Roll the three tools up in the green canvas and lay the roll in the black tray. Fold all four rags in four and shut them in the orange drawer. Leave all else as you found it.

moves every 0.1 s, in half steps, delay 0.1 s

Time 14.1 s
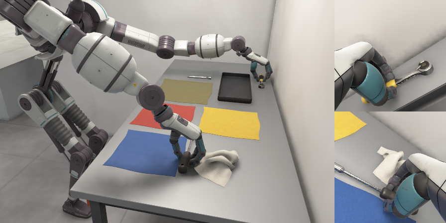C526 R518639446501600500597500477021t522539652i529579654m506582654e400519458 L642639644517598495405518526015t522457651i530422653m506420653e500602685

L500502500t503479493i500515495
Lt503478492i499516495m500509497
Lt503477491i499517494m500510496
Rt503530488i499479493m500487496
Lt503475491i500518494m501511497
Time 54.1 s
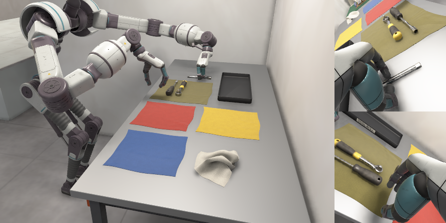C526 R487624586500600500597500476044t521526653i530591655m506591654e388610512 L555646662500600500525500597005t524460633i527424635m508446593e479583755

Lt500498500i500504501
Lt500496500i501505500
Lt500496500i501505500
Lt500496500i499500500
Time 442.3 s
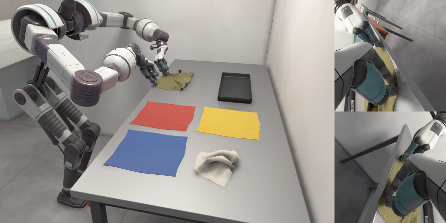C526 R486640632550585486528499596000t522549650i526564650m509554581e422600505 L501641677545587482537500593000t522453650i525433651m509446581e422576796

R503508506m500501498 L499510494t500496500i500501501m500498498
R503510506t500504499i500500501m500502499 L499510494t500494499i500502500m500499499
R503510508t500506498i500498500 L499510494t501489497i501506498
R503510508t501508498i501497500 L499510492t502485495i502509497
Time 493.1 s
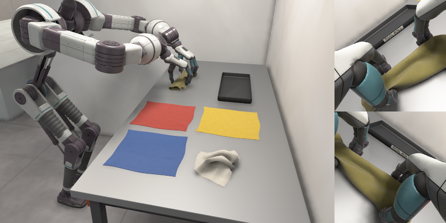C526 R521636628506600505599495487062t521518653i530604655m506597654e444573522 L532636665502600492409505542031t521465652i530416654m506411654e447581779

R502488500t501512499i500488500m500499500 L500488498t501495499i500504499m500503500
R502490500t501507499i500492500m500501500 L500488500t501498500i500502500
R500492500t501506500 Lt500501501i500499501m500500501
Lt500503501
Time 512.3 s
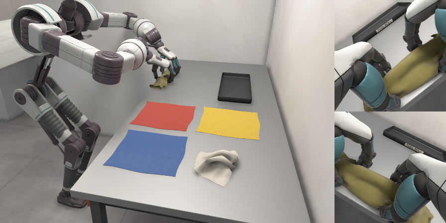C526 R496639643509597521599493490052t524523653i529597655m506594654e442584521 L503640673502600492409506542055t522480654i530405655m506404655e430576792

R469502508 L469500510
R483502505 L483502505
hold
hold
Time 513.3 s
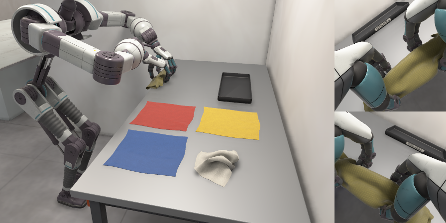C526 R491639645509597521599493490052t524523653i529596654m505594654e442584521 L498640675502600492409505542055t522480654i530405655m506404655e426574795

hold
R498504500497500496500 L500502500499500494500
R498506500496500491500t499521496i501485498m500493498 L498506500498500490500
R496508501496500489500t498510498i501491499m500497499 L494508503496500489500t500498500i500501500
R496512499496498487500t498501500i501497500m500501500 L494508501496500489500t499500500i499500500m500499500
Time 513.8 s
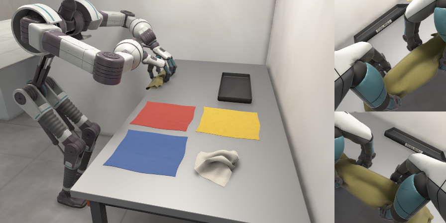C526 R491639645513597520599489489052t524522653i529596654m505594654e442585522 L498640675507599491409510541055t522480654i530404655m506404655e425574795

R496514501496498487500t497499500i501498500 L496508501496500489500t499501500i500499500
R498512500496500487500t497499500m500502500 L496508501496502487500m500499500
R496508501496500487500t497501499i500497500e503502506 L496506503497500486500i500499500m500499500
R494508501496498489500m500503501 L494506501498500488500
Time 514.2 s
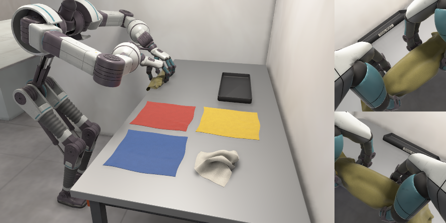C526 R491641645522596517597479490056t522519654i530597655m506594654e442587523 L498641675516598488411519542057t521481654i530403655m506403655e421573797

R496508501496498489500 L494504501496500489500
R496506501496500489500t499501500 L494506501496500489500t500501500m500499500
R496506501496500489500 L494504503496500487500
R496504501498500488500t500502500i500497500m500499500 L492504503496500489500t500499500i500501500m500501500
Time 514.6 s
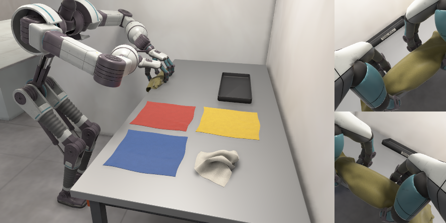C526 R490641645530594514595471491057t521519653i530596655m506596655e442588524 L497642675524596486413528541058t521481654i530403655m506402655e419573798

R496502501498500490500t500505500 L492502501496500491500
R494502501499500494500t501511499i500494499m500496499 L494500499499500494500t500498500i500502500m500502500
R494502501497500494500t501519497i500489498m500494498 L496500501499500494500t500495499i500503499
R494502501t502525495i500484497m500492498 L496502503t501488498i500508499m500504499
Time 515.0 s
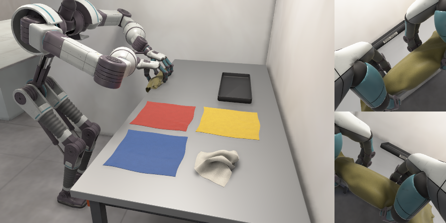C526 R489642645536592513593465491052t521522653i530595654m506594654e442590525 L496642675530594485415534540055t521480654i530404655m506404655e416572799

R494500503499500496500t502523496i500484498m500493499e505496505 L494502503499500496500t501480496i500513498m500507498
R494500503499500496500t502521496 L494500503499500496500t502478496i500514498m500509498
R494500501499500496500t501515497i500489498m500494500 L494500503499500494500i500511498m500508499
R494500501499498496500t500512498i500489498 L494500501497500494500t501490498i500505499
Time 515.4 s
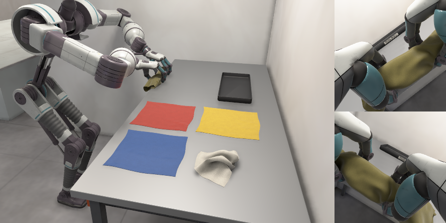C526 R488642645539591512592461491034t523534652i530588654m506588653e443590526 L495643676533593484416537540028t522464651i530419652m506412653e415572800

R492500503497498496500t500510498 L494498501497500494500t500495500i500500501
R492502503497500496500t499507499i500491499 L496498501499500496500t499499500m500501501
Rt499504499i500493499m500498500 L498498500t499502501i500497501
Rt499502500i500495500m500499501 Lm500501501
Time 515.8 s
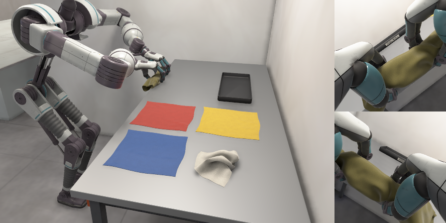C526 R487642646542590511590458491032t523534652i530587654m506585653e444591527 L494643676536592483417540540024t522462652i530420653m506416653e414571801

R498500500t499501500i500496500 Lt499502501i500498501
Rt499500500i500497500m500500501
Lt500501500
Rt499501500 L500500500
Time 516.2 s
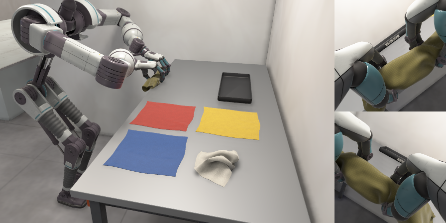C526 R487642646543590511590458492036t522530653i530587655m506586654e444591527 L493642676536592483417540540028t522466653i530418654m506416654e414571801

Ri500498500
hold
Rt499502500
hold
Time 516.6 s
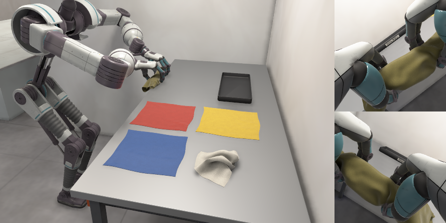C526 R487642646543590511590458492038t522528653i530587655m506586654e444591527 L493642676536592483417540540029t522466653i530418654m506416654e414571801

Ri500499500 Lt500500501
hold
Li500499500
hold
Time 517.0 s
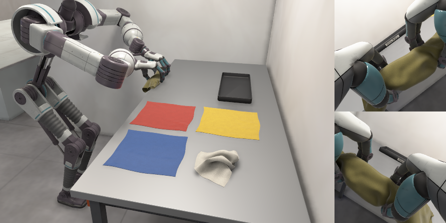C526 R487642646542590511590458492039t522527654i530587655m506586654e444591527 L493642676536592483417540540030t522467654i530418654m506416654e414571801

R498500500500498500500t500507499i500496499m500498500 L498500500500500498500t500495499i500502500m500502500
R496500501500498498500t501512497i500492498m500497499 L496500501t500493498i500504499
R494500503t501517497i500490498m500495499 L494500503500500498500m500502500
R492498503500500498500 L494498503499500496500t500495499i500503500m500502500
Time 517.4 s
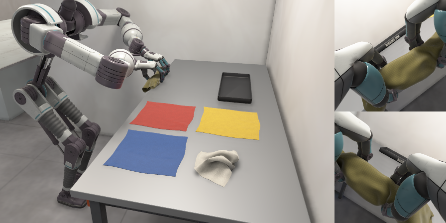C526 R486642646543589511590457492036t522530653i530587655m506586654e444591527 L493642676537591483418541539024t522464653i530420654m506418654e413571801

R492498503500500498500t500514497 L494496503
R494496501500500498500i500489498m500496499 L496496501500500498500
R498494500t499511497 L498496500t500497500i500501500m500501500
R500492500i500490498m500497500 L500494500i500501500m500501500
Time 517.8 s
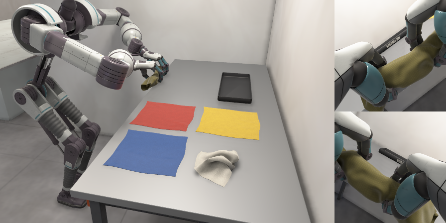C526 R485642646545589510589456492027t524536652i530585655m506581653e444592528 L492642677539590482419543539020t522462652i530422654m506420654e412570801

R500488500500498502500 L502490500500500502500t500496499i500502500
R500484500501498504500t499510498i500490498 L502486500501500504500m500502500
R502482500501498504500i500491498m500499499e503480493 L502482498501500504500t500495499i500503500
R502480500501498504500t500511498m500499499 L502482500501500504500t500494499i500503499m500502500
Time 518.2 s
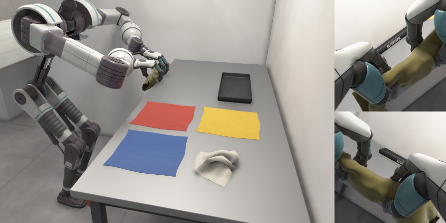C526 R486640646543589511590457492023t523537652i529582654m506579653e444591528 L492640677537591483418541539017t522460652i530423654m506421654e412570801

R502482498501500504500i500491498m500498500 L502482500501500504500t500493498i500504498m500502499
R502480498501500504500 L502482500501500506500t500495499i500503499m500502500
R502482498501498504500t499508498i500492498 L502484498t500497499
R504482499501498504500t499509498i500491498m500499500 L504486497501500504500t500496499i500504499m500501500
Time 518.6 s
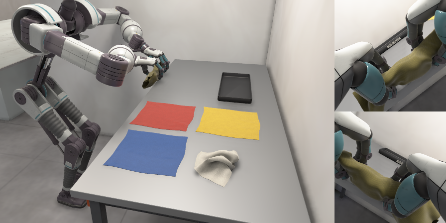C526 R486636646541591512591460492018t523540652i529580654m506577653e444589527 L493636677535592483417539539014t522458652i530423654m506423654e412568801

R504488499501500504500 L506490497503502506500t500494499i500505499
R506490499501500506500m500499500 L508490499503502506500t500492498i500506498m500502499
R511492496501498506500m500499500e499486492 L511492496501500506500t500491498i500507498
R515490495501498506500t500510498e498484490 L517492495501500506500t500490497i500507498m500503499
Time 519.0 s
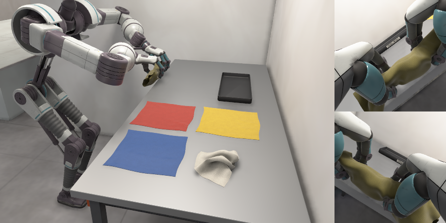C526 R487634646537592512593464491018t523540652i529580654m506576653e444587526 L494634676532594484416535540012t522457652i530424654m506424653e413568801

R519490494501498506500e498484490 L523492494501500508500
R521490494503498506500i500491498e496486491 L527492493503500508500i500506499
R525492493503498506500t500510497i500490498m500499500e496488489 L529492491503500506500e526508487
R529492491501500506500e496488491 L531492490501500506500m500501500
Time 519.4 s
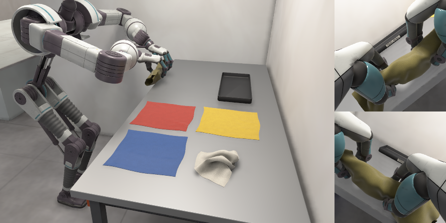C526 R491633645533593514594468491017t523540652i529580654m506576653e444584524 L499633675527595485414531541005t522453651i530428653m506426653e417570800

R531494490501500506500e496488491 L535492490501500506500t501494499m500501500
R531494490501498506500e496486489 L537496489501500506500i500505498
R535496490501498506500e496488489 L541496488503500506500t501493499m500502500
R535494490501498506500e496490491 L540496487503500506500t501493498
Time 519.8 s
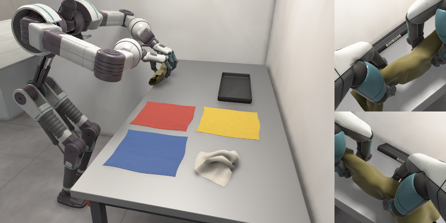C526 R498632643529595515596472490017t524540652i529580654m506575653e443582522 L506632673523596486413527541004t522452651i530429653m506427653e422572797

R527496491e497492492 L531496490501500504500i500505499
Re497496496 L513498496500500502500t501493498
hold
Lt500493498i499506498m500502499
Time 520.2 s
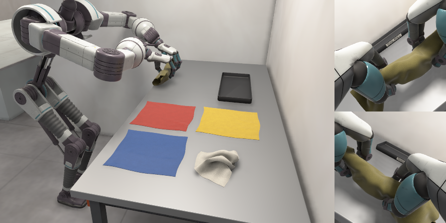C526 R503632641527595515596475490017t524540652i529580654m506575653e443581521 L511632671521597487412524541002t522451651i530429654m506428653e427575794

R496498503500498500500
hold
Lm500501500
hold
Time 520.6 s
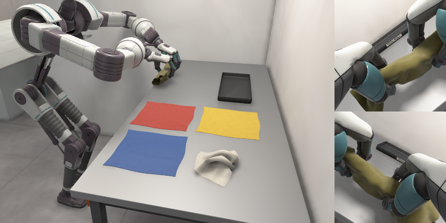C526 R502632641527595515596475490017t524540652i529581654m506575653e443581521 L511632671521597487412524541001t522451651i529429653m506429653e427574794

R498496500
hold
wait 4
R513492496 L513492496500500502500
R529488491500498502500 L528488489
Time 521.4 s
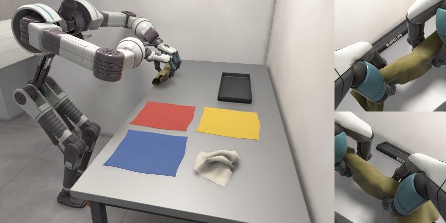C526 R502632641527595515596475490017t524540652i529581654m506575653e443581521 L511632671521597487412524541001t522451651i529429653m506429653e427574794

R536484487e498480490 L538484485501500504500
R538486485e499480492 L538486485
R536484485e499482492 L538484487
R536486485500498502500e499484494 L536484487502502502500
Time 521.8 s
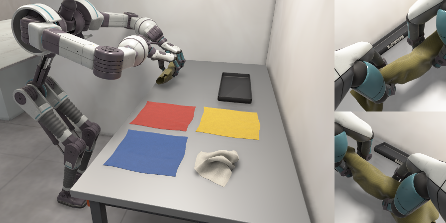C526 R509629639526595516596476490017t524540652i529580654m506575653e443578520 L517629669519597487412523541001t522451651i529429653m506429653e432576791

R538486485e499484496 L538486485
R542486484500498502500e497488492 L540486485500500502500
R540488485e497490492 L540488485
R540488485500498502500e499488496 L540488485500500502500
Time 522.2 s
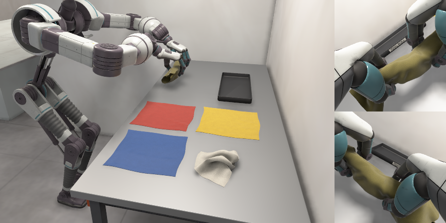C526 R517627636524596516597478490017t524540652i529580654m506575653e442576519 L525627666518598488412521541001t522450651i529429653m506430653e438578786

R540488485e499490496 L540490485
R542488484e499492496 L542488484500500502500
R544492484500498500500e502490500 L541492482
R544492484500498502500e502490500 L543492482500500502500
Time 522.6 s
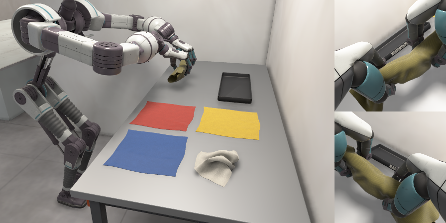C526 R526625633523596516597479490017t524540652i529580654m506575653e443574519 L534625663517598488411520541000t522450651i529429653m506430653e445579781

R544492484e502490502 L545492482502500502500
R545492482502498502500e503492504 L545492482501500504500
R547494481e503492504 L547496481
R549494481500498502500e505494507 L549494481500500502500
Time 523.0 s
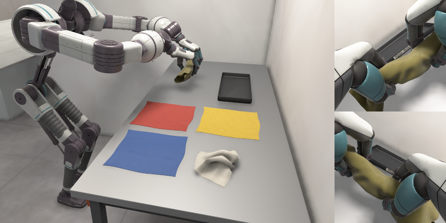C526 R535624629521596517598481490017t524540652i529580654m506575653e443572520 L543624660514598489411518541000t522450651i529429653m506430653e451580775

R551494480e508492511 L551494480502500502500
R553494478e508494511 L553494478
R555492478500500500500e508492511 L555494476500500502500
R555494478502500502500e508492511 L555494478
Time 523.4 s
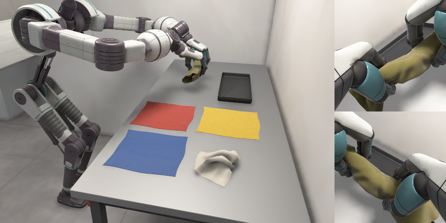C526 R546623625519597517598482490017t524541652i529580654m506575653e445570522 L554623656513599489410516541000t522450651i529429653m506430653e459581768

R555494478502498502500 L555494478500500502500
R555494478 L555496478
R555494478500498500500 L555494478502500502500
R553494480500498502500 L553496478
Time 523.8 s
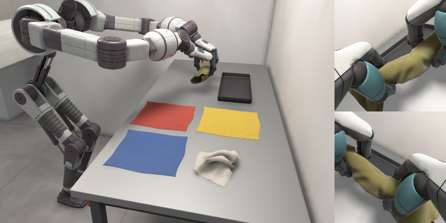C526 R558622620517597518598485490016t524541652i529580654m506575653e447570525 L565622651511599490410514541000t522450651i529429653m506430653e466582759

R553494480e512494520 L551494478500500502500
R551494480500500500500e512488520 L549496479500500502500
R547496481500500500500 L547496481500500502500
R546496483500500502500 L545498482e527490456
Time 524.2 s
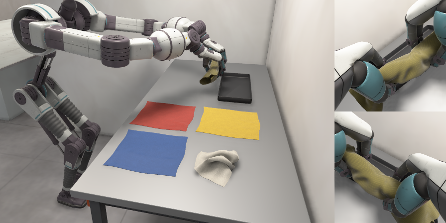C526 R569622616515597519599486490016t524541652i529580654m506575653e449568529 L576622647509599490410512541000t522450650i529429653m506430653e472582749

R542498484 L541498482500500502500
R540496487500498500500 L540496485
R536500487 L536498485
R536500487 L536500485502500500500
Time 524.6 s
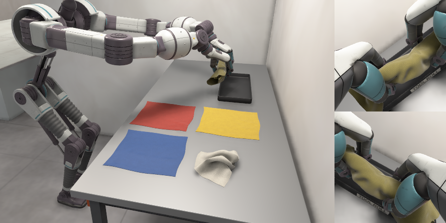C526 R578622612513597519599488490016t523541652i529580654m506575653e452568534 L585622643507599490410510541000t522450650i529429653m506430653e477581740

R536502487 L536502485
R538504487 L536506485
R536506487e513500528 L536508487
R534508488e511500526 L534508488
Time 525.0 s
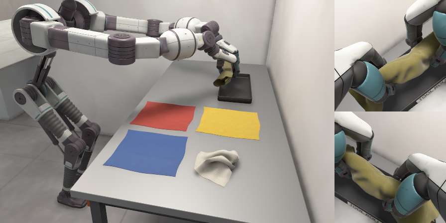C526 R586622610513597519599489490016t523541652i529580654m506575653e454570540 L593622640507599491410510541000t522450650i529429653m506430653e480581732

R533506490e511502528 L530508488
R529510491 L528508489
R525510491 L524510489
R521512492 L521512492
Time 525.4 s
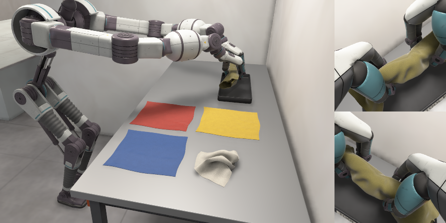C526 R593625607513597519599489490016t523541652i529580654m506575653e457570546 L600625638507599491410510541000t522450650i529429653m506430653e483581725

R515510495 L515512493
R510510498 L509510496
R504510499500500500500 L506510499
R502512500 L502512500500502502500
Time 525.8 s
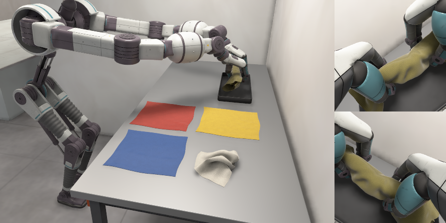C526 R597627606513597519599488490016t523541652i529580654m506575653e458572550 L603628637507599491410510541000t522450650i529429653m506430653e484582720

R502512500500498502500 L500514498
R502512500500498502500 L502514498501500504500
R500512500500500502500 L502514500
R500514502500500502500 L500514500501500504500
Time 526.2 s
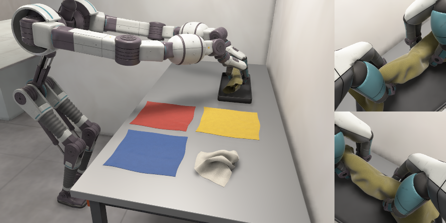C526 R597630606512597520599490490016t523541652i529580654m506575653e458574552 L604631636506599491410509542000t522450650i529429653m506430653e484583718

R500516502500498502500 L500516500
R500516500500498502500 L500518500e505498493
R500518500500498502500 L500518498502500502500
R500516500500498502500 L500516500503500504500
